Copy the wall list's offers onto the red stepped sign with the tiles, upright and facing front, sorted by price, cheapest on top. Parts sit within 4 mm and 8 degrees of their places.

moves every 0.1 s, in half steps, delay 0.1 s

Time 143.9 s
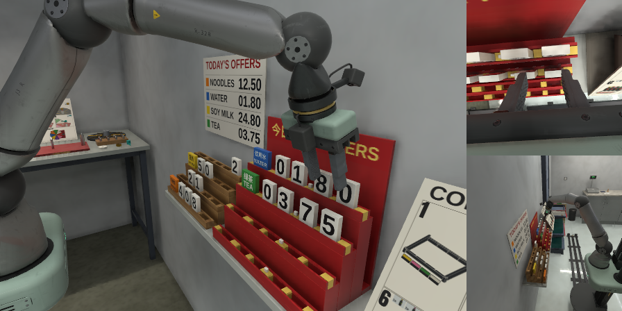C516 R538544366529594518553500415044e434475377

R433502581
R433514581
R434518583
R434520583
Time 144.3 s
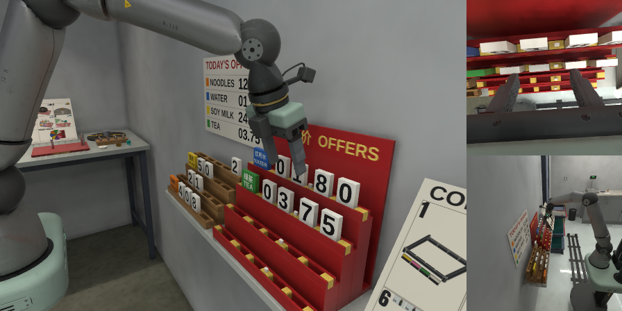C516 R525545381529594518553500415066e423468381

R434520583
R434518583
R435518581
R433520581
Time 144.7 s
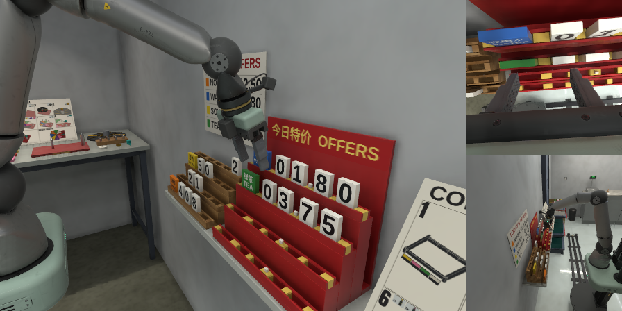C516 R510550400529594518553500415066e410463384

R434520583
R434518583
R435518581
R433520581
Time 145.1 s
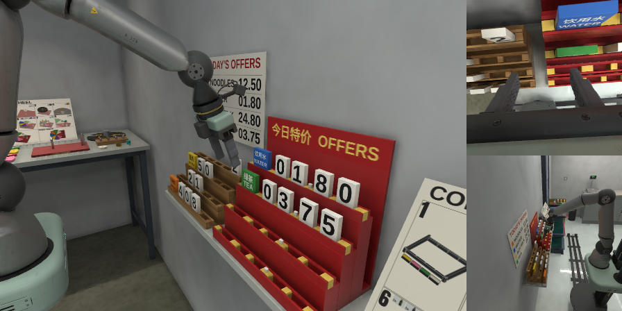C516 R493554420529594518553500415066e399460384

R433520581
R434520583
R436518583
R435518581
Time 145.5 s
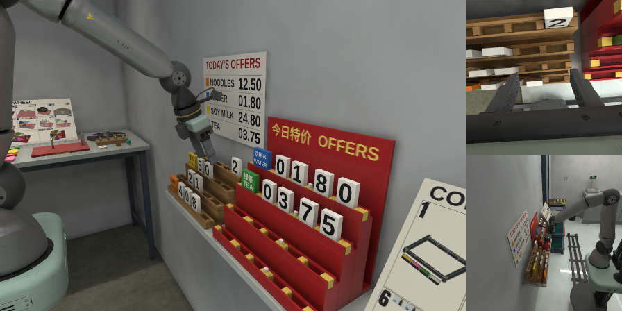C516 R479559438529594518553500415066e394460386

R433518581
R434520583
R434522583
R435526581
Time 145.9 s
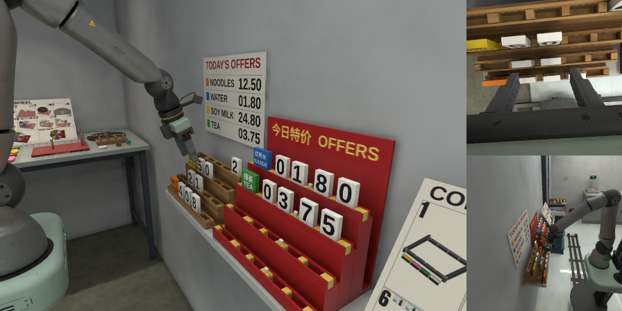C516 R466563454529594518553500415066e393460389

R437532578
R444548571e502512555
R455570555
R470580536
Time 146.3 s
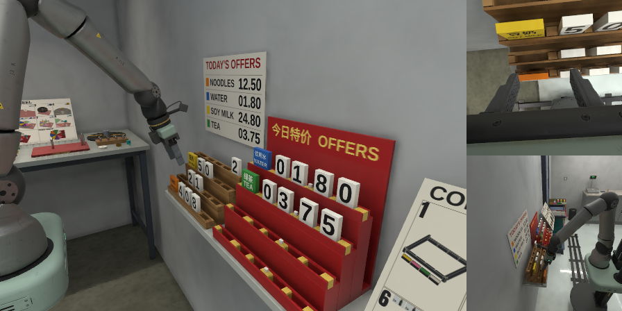C516 R452572471529594518553500415066e394462398

R488580514
R498568502
R500550498
R500528498
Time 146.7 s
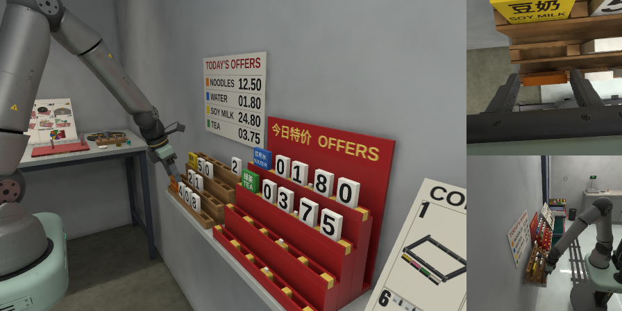C516 R450589474529594518553500415066e398467413

R500512500
hold
hold
hold
R500498500500500500482
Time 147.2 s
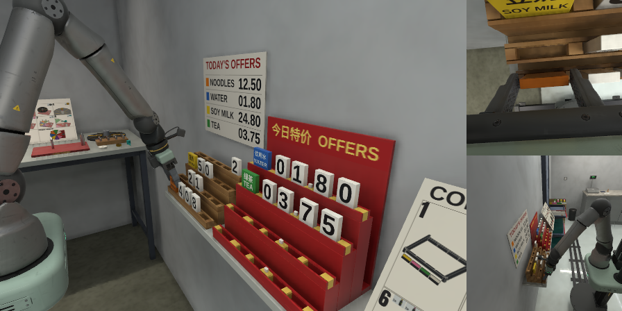C516 R450591474529594518553500415066e398468414

hold
R500500500
hold
R500486500
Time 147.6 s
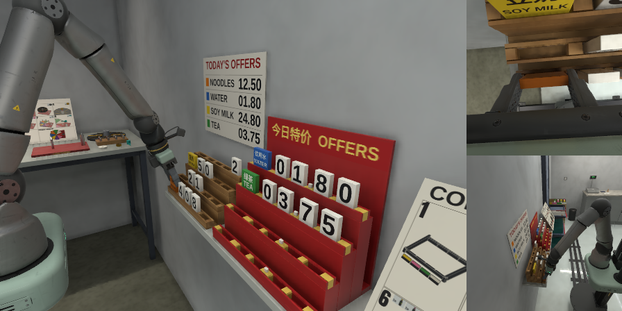C516 R450591474529594518553500415057e398468414

R500462500
R503436493
R507418484
R514420465
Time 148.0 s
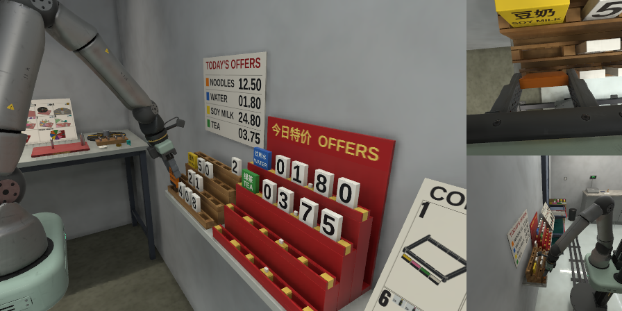C516 R450580473529594519553500415057e396465408

R523438437
R532460417
R537476410
R538486408
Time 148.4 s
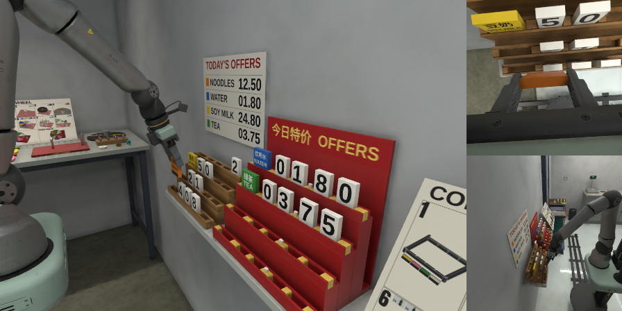C516 R456568458529594519553501415057e392460392

R542490409
R549492412
R556492415
R561492420
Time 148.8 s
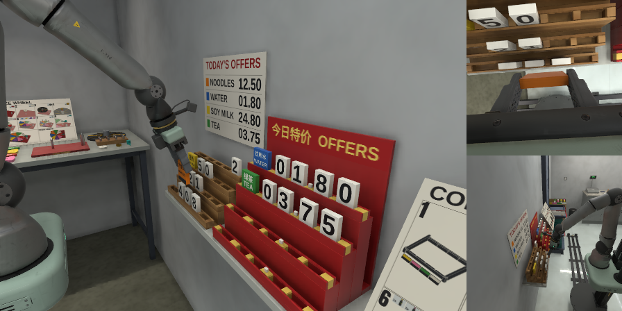C516 R468566436528594519553501415057e390459383

R568492425
R572492428
R575492432
R578494437
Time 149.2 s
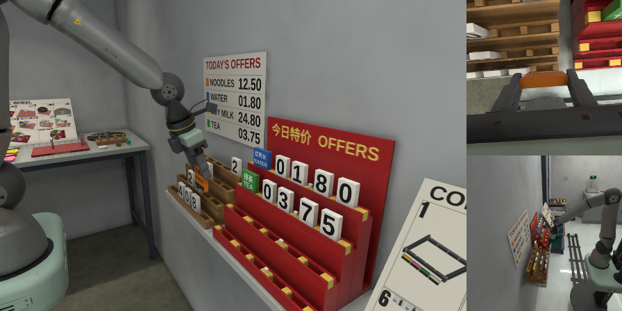C516 R481564421528594519553501415057e393459383

R580500439
R573506444
R562514452
R545522467500500498500
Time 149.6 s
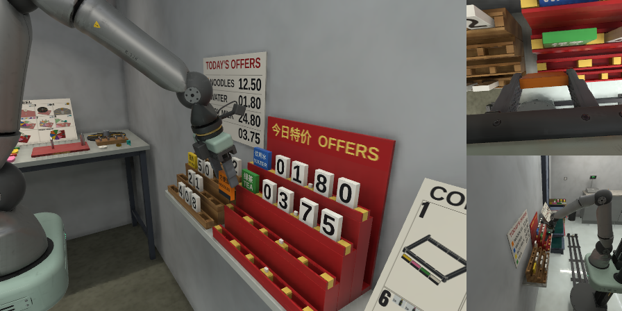C516 R498565409528594519553501415057e404462386

R525528481
R511522492
hold
hold
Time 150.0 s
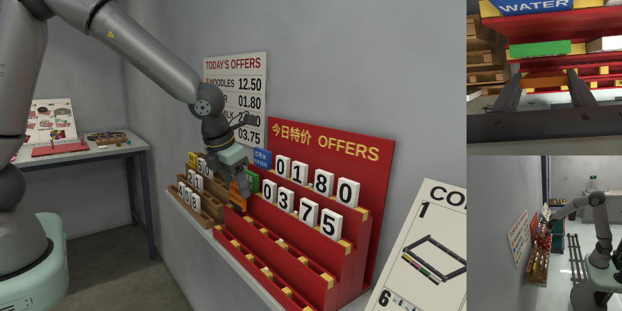C516 R503570405529594518553500415057e411464387

hold
hold
R500508500
R500516500
R500524500
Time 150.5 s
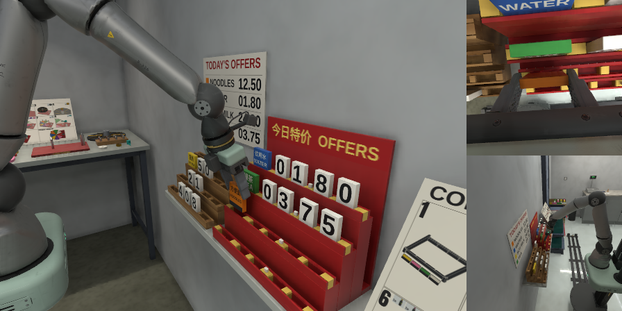C516 R503570405529594518553500415057e412464388

R500526500
R500522500
R500514500
R500508500
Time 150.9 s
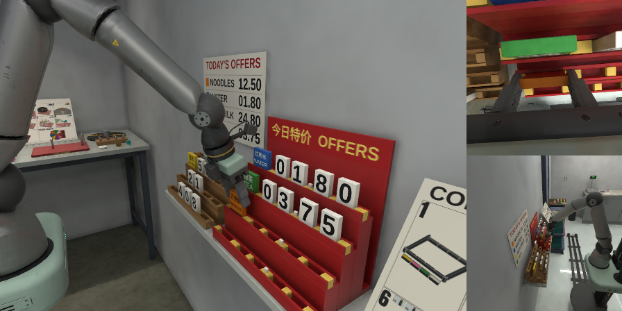C516 R503576405529594518553500415057e415466388

hold
hold
R500500500498500500510
R500500500498500500508
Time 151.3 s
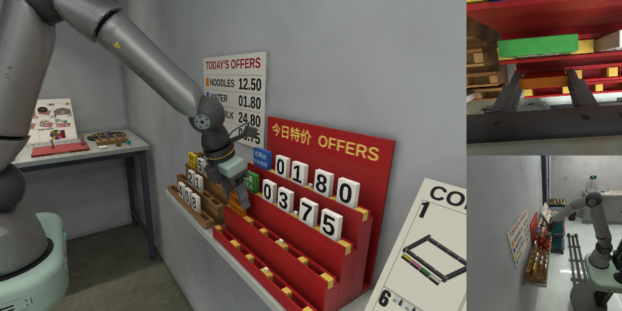C516 R503576405529594518553500415067e415466389

R500500500500500500500
hold
R500486500
R500460500
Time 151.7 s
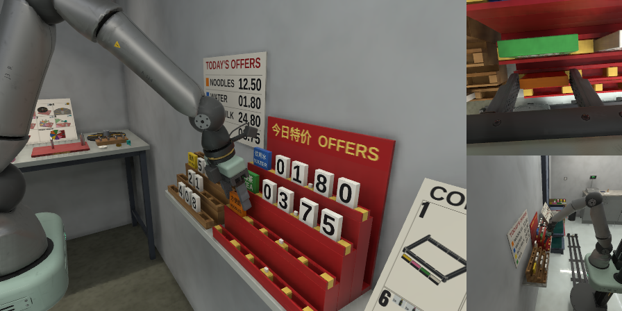C516 R503576405529594518553500415065e415466389

R497432505
R492412514
R478420535
R462444562
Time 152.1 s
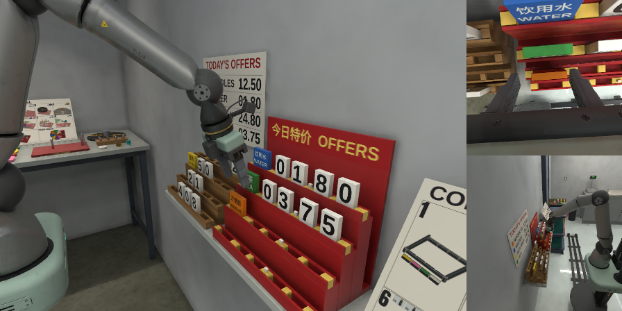C516 R501558409529594518553500415065e404462386

R450472582500500500478
R445494591
R445506591
R443510592
